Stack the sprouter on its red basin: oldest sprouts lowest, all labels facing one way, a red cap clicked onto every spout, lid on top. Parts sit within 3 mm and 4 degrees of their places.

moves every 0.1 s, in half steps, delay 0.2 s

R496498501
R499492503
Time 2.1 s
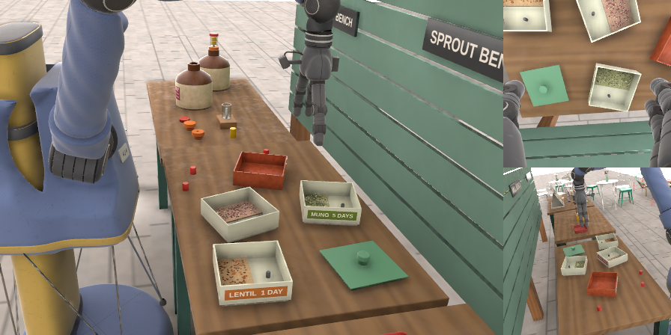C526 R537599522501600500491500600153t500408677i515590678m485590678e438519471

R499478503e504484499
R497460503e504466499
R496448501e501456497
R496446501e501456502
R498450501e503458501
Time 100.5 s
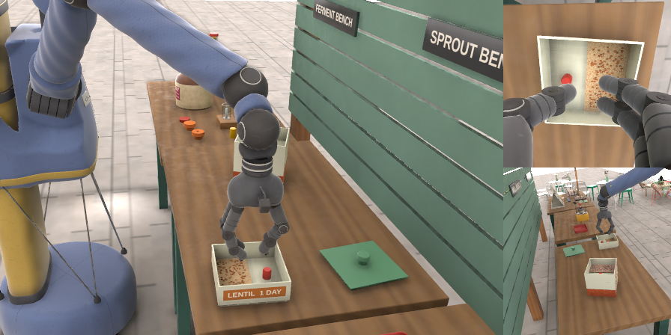C526 R506649465500600500401500485027t500475676i515524678m485524678e410527529

Rt500424485i500576486m500575486
Rt500440478i500565478m500567478
Rt500464480i500538481
Rt500485489
Rt500493495m500506496
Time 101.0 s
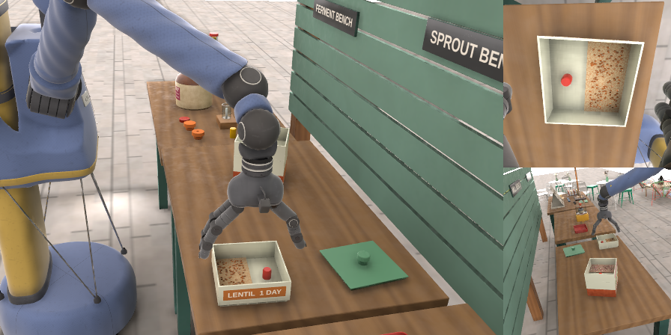C526 R506649465500600500401500485153t500392665i515609667m485608667e410527529

Rt500497497m500502498
Rt500499498
R496504501t500513510i500491505m500491505
R496518501498498500500t500513511i500487508m500487508
R496536501t500511509m500488508
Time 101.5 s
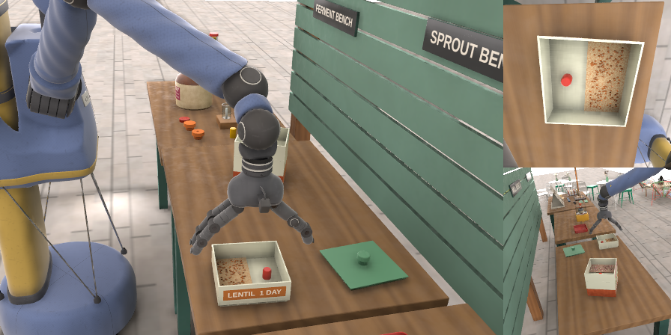C526 R506649465500600500401500485153t500382657i515618660m485618660e410527529

R496554501t500510507i500490507m500490507
R496556501t500504503i500495504m500495504
R496540501t500503503i500495504m500495504
R498518502t500499499i500498501m500499501
R497504503t500508504i500493504m500493504
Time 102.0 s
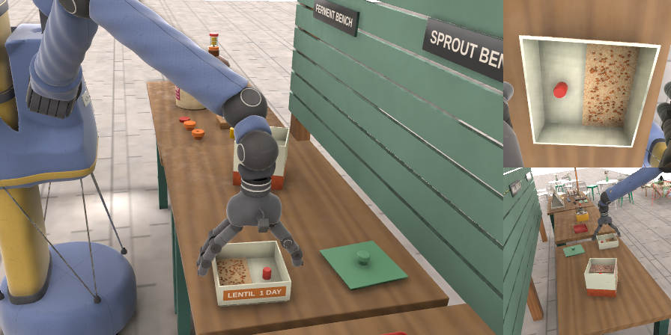C526 R505661465499600500401499484153t500398670i515603670m485603671e412531525

Rt500502502i500497502m500497502
Rt500508504i500494503m500492503
Rt500499499i500501500m500501500
Rt500505503i500496503m500496503
Rt500501501m500498502
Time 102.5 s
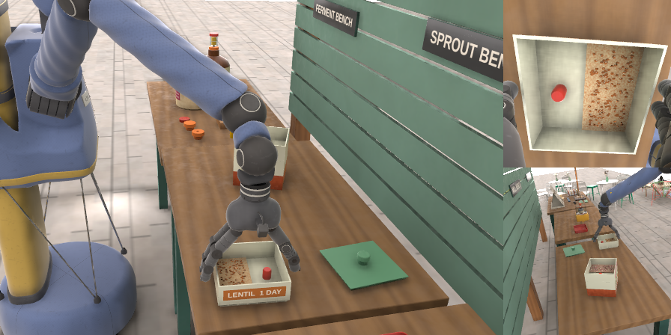C526 R505662465500600500401500484153t500404674i515597674m485596675e412532524

Rt500503502i500494503m500493503
Rt500503502i500493502m500493502
Rt500503502i500493502
Rt500504501i500496501m500494501
Rt500504500i500494500m500494500
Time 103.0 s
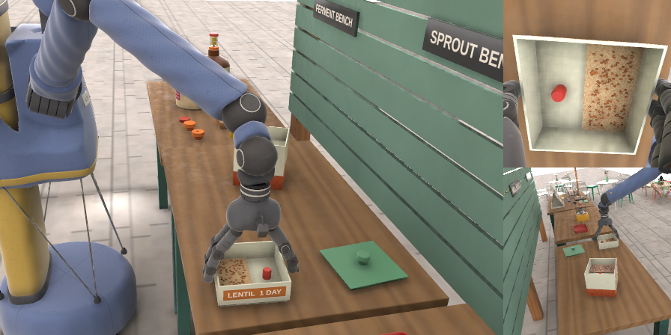C526 R505662465500600500401500484153t500407676i515590678m485590678e412532524

Rt500504500m500495500
Rt500504500i500496500m500501500
Rt500501500i500499500m500499500
Rt500505502i500496501m500495501
Rt500510504i500491503m500489503
Rt500515505i500487504m500488503
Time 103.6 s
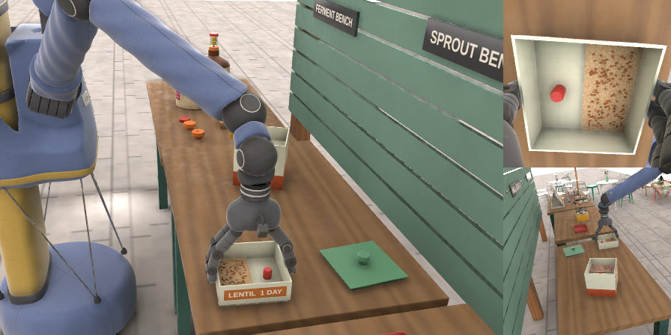C526 R505663465500600500401500484150t500412676i515584678m485584678e412532524

Ri500488503
R499488504500502500500t500515504i500487503m500488503
R498474509500506500500
R501454533500516500500e492492502
R504438569500530500500
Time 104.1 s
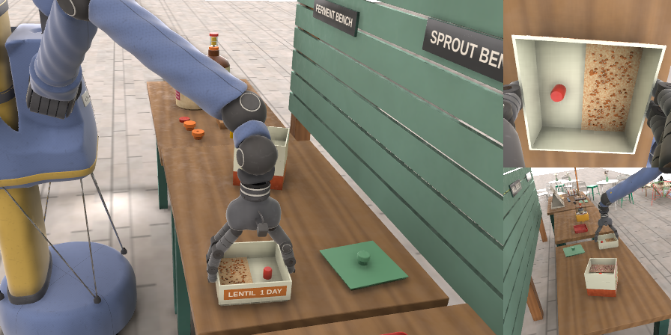C526 R505662465500600500401500485147t500414678i515583679m485583678e412532524

R505432601500542500500
R505436620500548500500
R507442630500552500500
R510446631500552502500e483502488
R508444634502554502500e489506486
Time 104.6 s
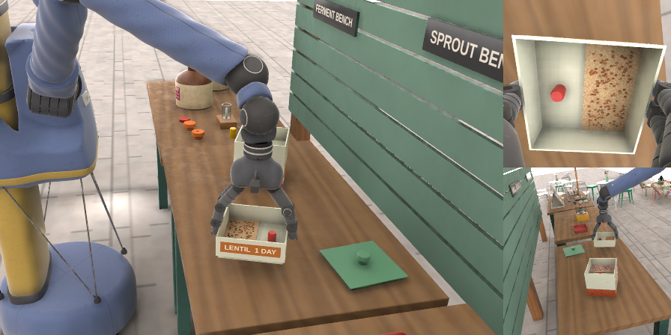C526 R507648487501600499402501518147t500414677i515583678m485583678e404524527

R507446630502552502500e494510485
R508444632502554502500e503514487
R508444634502554502500e511510495
R507446630502552502500
R508446632502552502500
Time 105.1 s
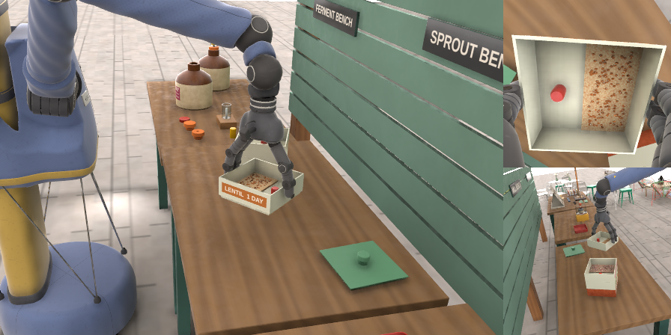C526 R509634520501600499422501562147t500414677i515583678m485583678e398523525

R506450634502552500500
R506456634502552500500
R507466636502552502500
R509478639502552502500
R509486637502552502500
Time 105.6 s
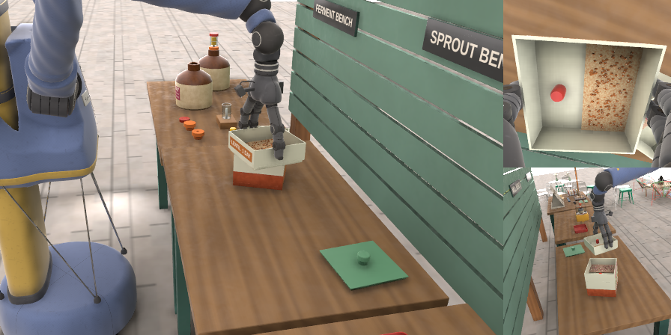C526 R511623554501600499459501591147t500414677i515583678m485583678e402520530

R507488636502552500500
R504488626502548500500
R504488606504538499500
R504490579504528499500
R501494551504516499500
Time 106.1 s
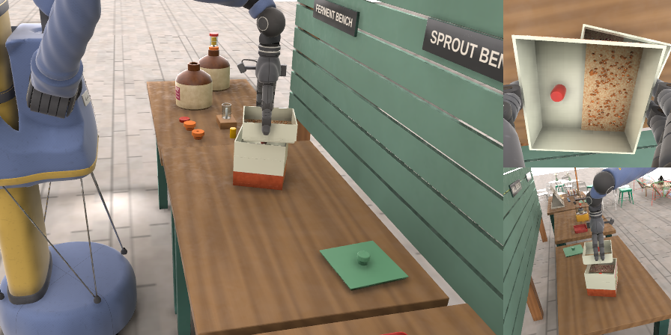C526 R514620588500600498504502600147t500414677i515583678m485583678e413518541

R500496527502508502500
R499496513
R497494507502500500500
hold
hold
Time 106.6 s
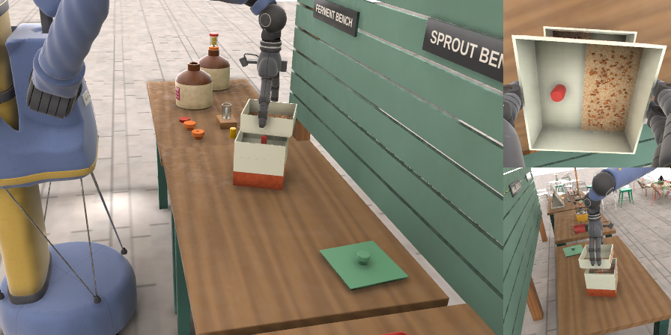C526 R515620598500600500515500599147t500414677i515583678m485583678e418518545

R498496502
hold
hold
hold
R486502503500500498500
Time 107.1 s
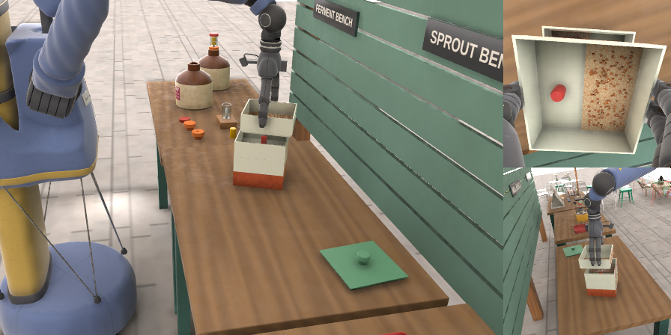C526 R515620598500600500515500599147t500414677i515583678m485583678e417518545

R478512503
R476520503502498498500t500513503i500486503m500487503
R482522504
R490518502
R497512503
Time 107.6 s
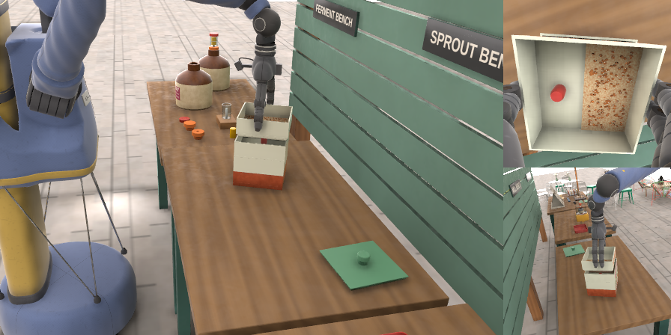C526 R511623599501600501514499599146t500414677i515582678m485582678e416520541

R497508503
R496508501
R496508501
R498506500
R498502502
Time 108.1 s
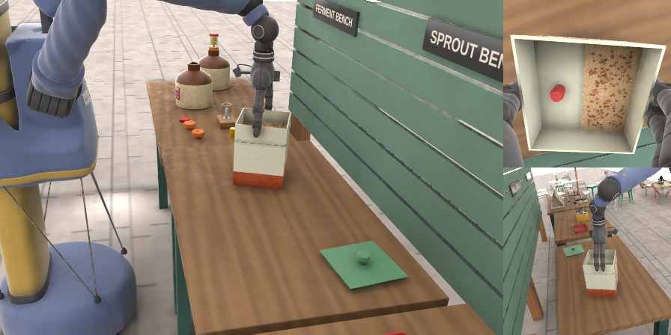C526 R511628599501600501514499599146t500413677i515582679m485582679e417522539

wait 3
R498496500t500507502i500494501m500494501
Rt500499500i500500501m500500501
Rt500499500i500501500m500502500
Rt500498500i500502500m500502500
Rt500497500i500503500m500503500
Rt500494499i500509499m500508499
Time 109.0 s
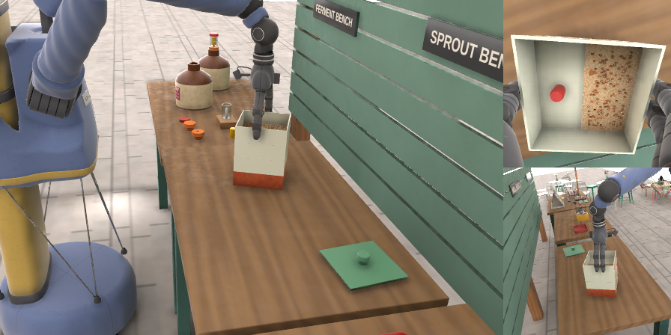C526 R511629599501600501514499599152t500410676i515585678m485585678e417522539

Rt500489495i500513495m500513495
Rt500492496
hold
hold
hold
hold
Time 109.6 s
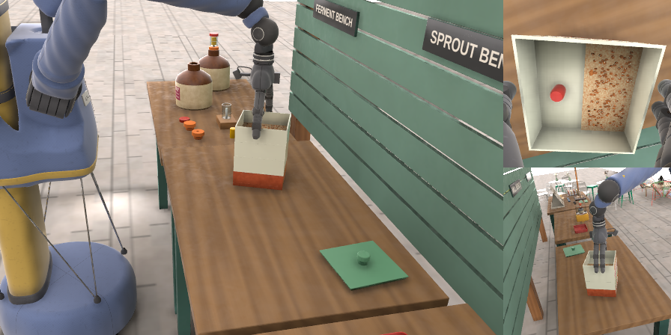C526 R511629599501600501514499599153t500400672i515598673m485598674e417522539

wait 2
R497490503
R497480503
R498464500
R498448500
R496448501
R497460503
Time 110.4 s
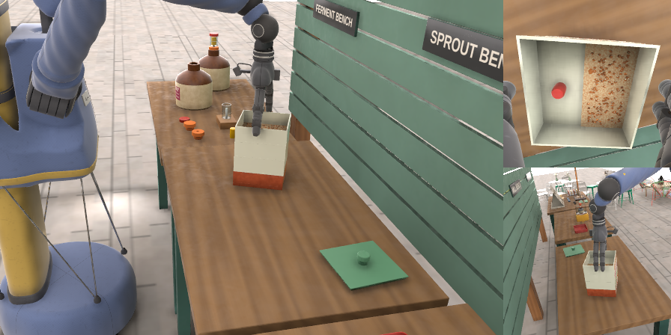C526 R511625599501600501514499599153t500400672i515598673m485598673e416521540

R498478502
hold
R498496500
hold
hold
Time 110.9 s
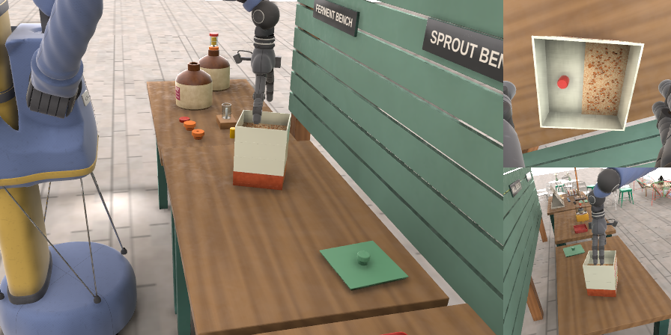C526 R511617599501600501514499599153t500400672i515598673m485598673e414517542

R505494487t500511505i500493505m500492505
R515492466500502500500t500515505i500489505m500489505
R532492433500506500500t500512504i500488504m500488504
R548494405500508500500t500504501i500488501m500489501
R560498386500508500500t500499500i500488500m500488500
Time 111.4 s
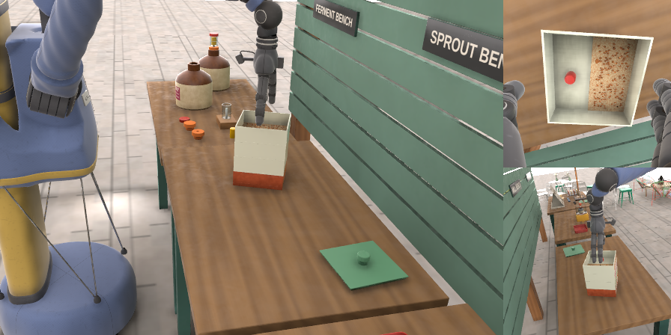C526 R513617594501600501515499599153t500411676i515590678m485590678e414517542

R564500377500508498500t500501500i500489500m500489500
R564506375500510498500t500508500i500488500m500489500
R564514375500510498500t500511500i500489500m500489500
R561528379498510498500t500510500i500489500m500489500
R559540382498510498500t500509500i500488500m500489500
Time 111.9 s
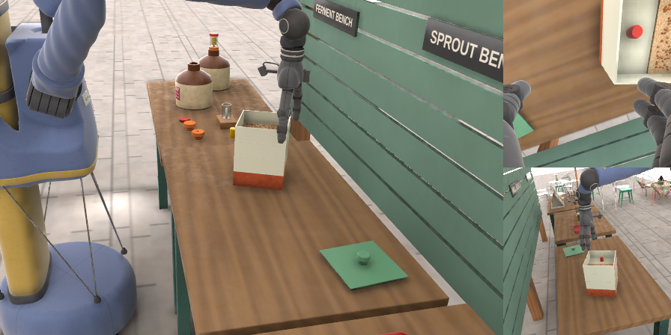C526 R529618563501600503523497597131t500418677i515571678m485572678e417521540

R559548380498510498500t500508500i500488500m500489500
R559550382500510498500t500509499i500488500m500489500
R559552382500510498500t500509499i500488500m500488500
R559552382498510498500t500510500i500488500m500488500
R559550382498508498500t500510500i500488500m500488500
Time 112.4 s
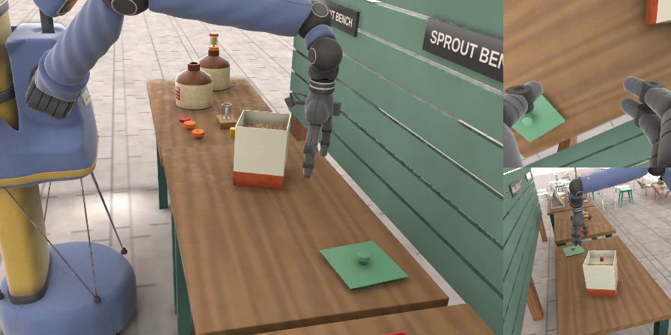C526 R546629532501600504531496595099t500433677i515553678m485555678e430531540

R559550382498510498500t500511500i500488500m500488500
R557550382499510496500t500510500i500495500m500489500e585584530
R554550387499510496500t500511500i500495500m500495500e578588527
R545540401497508497500t500512500i500496500m500496500e571598516
R539532419497506497500t500512500e560602503
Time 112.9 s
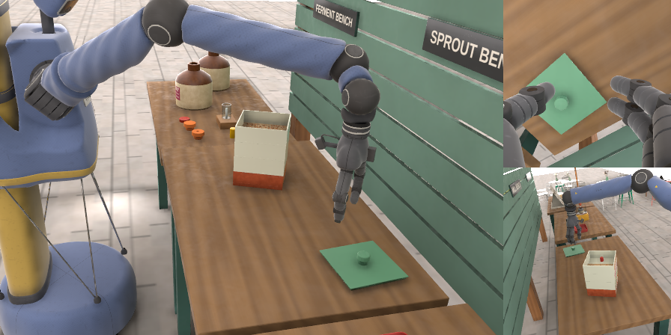C526 R561643501501600505539495592067t500449677i515539678m485537678e451549547

R528524442t500501500m500497500e540582497
R515514466t500504499i500494499m500494499e525560494
R505502487t500502500i500499500m500499500e516540496
R500496498500502498500t500508499i500496499m500497499e512528497
Rt500503500i500502500m500503500
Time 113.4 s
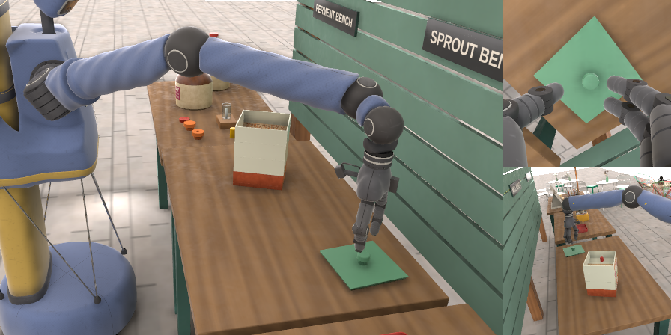C526 R570650485501600504542496590050t500460676i515533678m485532678e462567549

Rt500502500
hold
hold
R499512506
R502528510500498500500
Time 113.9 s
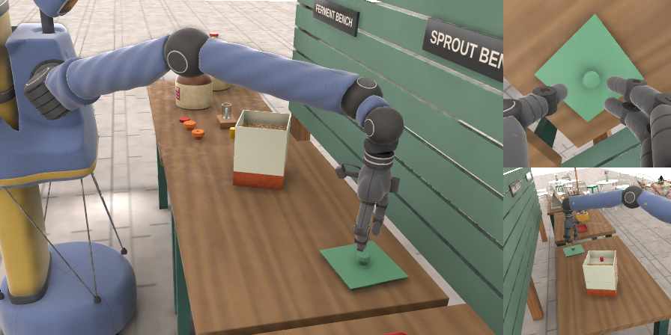C526 R570650484502600504543496590048t500464676i515534678m485534678e463567548

R504552507
R501562506
R499554504
R497532503500500498500
R497512503
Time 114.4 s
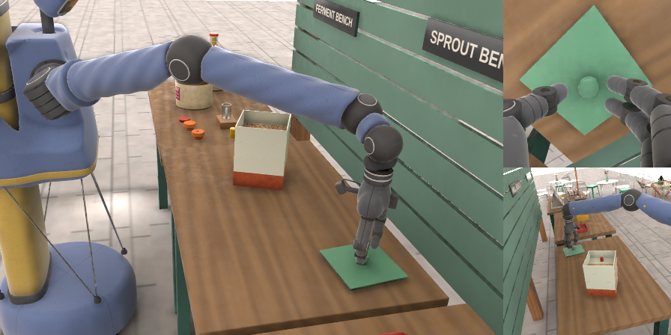C526 R571662486501600504542496590048t500464676i515534678m485535678e464571547

hold
hold
Rt500504500i500496500m500496500
hold
Rt500504500i500496500m500495500
Rt500504500i500496500m500496500
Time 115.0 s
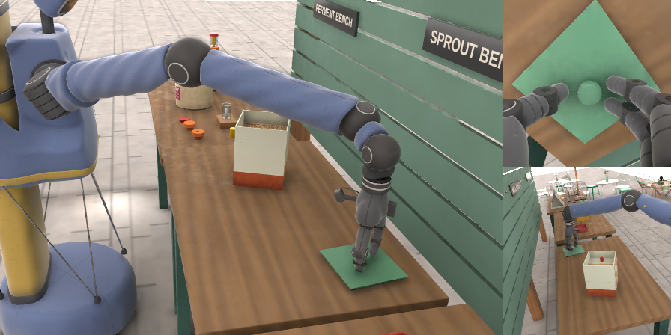C526 R571665486502600504542496590044t500466676i515532678m485533678e463573546

Rt500504500i500496500m500496500
Rt500504500i500496500m500496500
Rt500504500i500496500m500496500
Rt500504500i500496500m500496500
Rt500504500i500496500m500496500
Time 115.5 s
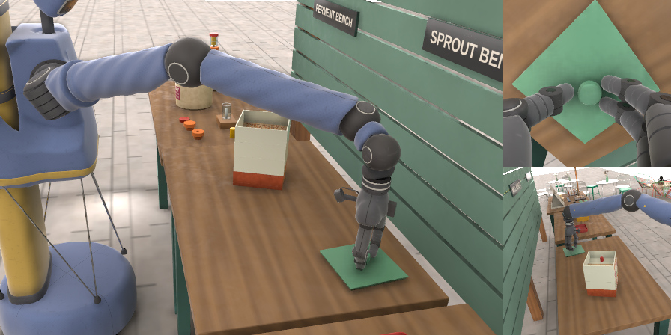C526 R571665486502600504542496590032t500472676i515526678m485527678e463573546

Rt500504500i500496500m500496500
Rt500504500i500496500m500496500
Rt500504500i500496500m500496500
Rt500499500i500501500m500496500
Rt500503499i500498499m500498499
Rt500508497i500494498m500495498
Rt500511497i500493498m500494498
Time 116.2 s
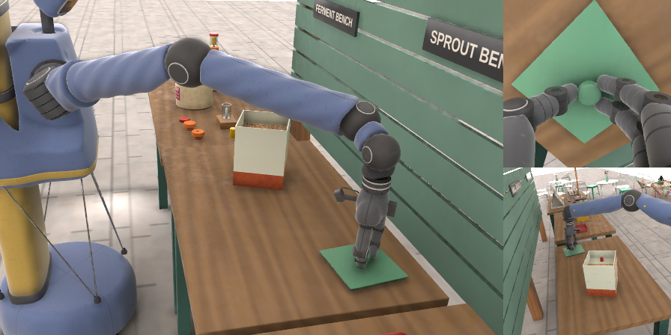C526 R571665486502600504542496590021t500477677i515521678m485520678e463572546

R495492503t500509497
R495480505t500509497i500493498m500493498
R492464512500502500500
R481444533500506500500
R468428557500510500500t500510496i500492497m500492497
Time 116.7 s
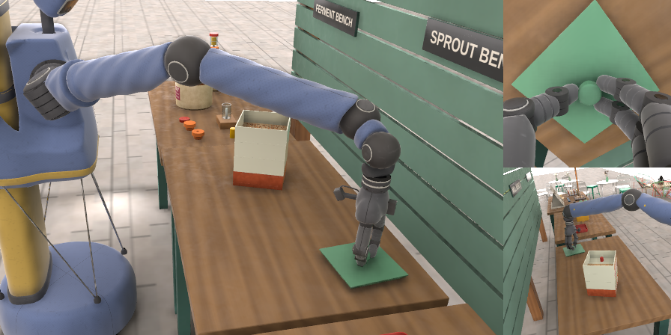C526 R571663486502600504542496590019t500479676i515521678m485520678e463572546

R458422577500510500500t500511496i500491497m500491497e462426503
R453430589500512500500t500513495i500490497m500490497
R451434598500514502500
R448432602500514502500i500490497
R446430605500514502500
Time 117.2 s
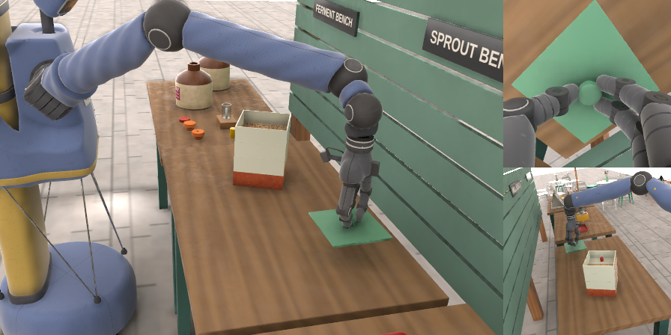C526 R562647503503600503550495586018t500479676i515520678m485519678e452551545

R444428605500514502500
R444428605502514502500
R445430607502514502500
R446430605502514502500
R447430607500514502500
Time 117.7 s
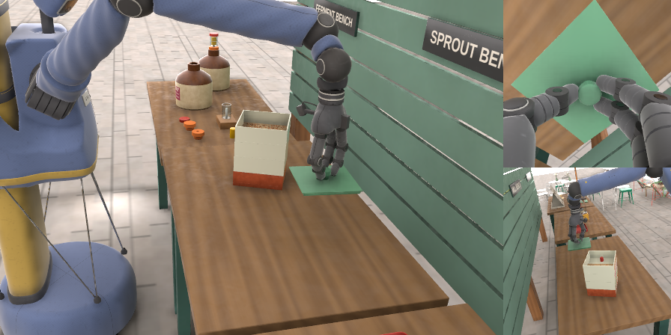C526 R549630529504600503561495579018t500479676i515520678m485519678e433532542

R445434609500516502500
R442442612503516503500
R440458614503514503500
R439474619502514502500
R439486619500514502500
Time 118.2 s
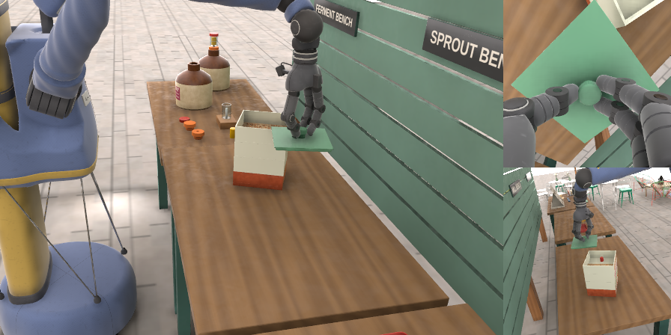C526 R535614557504600502571496570018t500479676i515520678m485519678e420521542

R440490614502514502500
R446492605502512502500
R454492586502510502500
R467494563502506502500
R480496539502504502500
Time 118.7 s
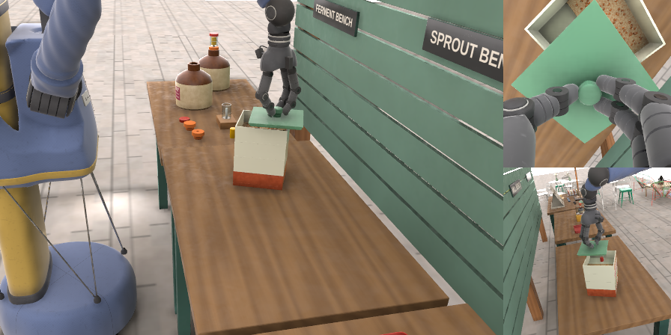C526 R520612585504600501578496562018t500479676i515520678m485519678e413518541

R488498521
hold
hold
R497496503
hold
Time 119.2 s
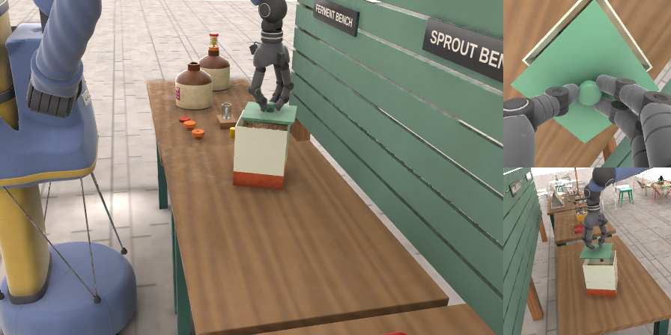C526 R517612592504600502580496560018t500479676i515520678m485519678e413517542

hold
hold
R491502512
R483508524
R480516529
R481518525502502500500
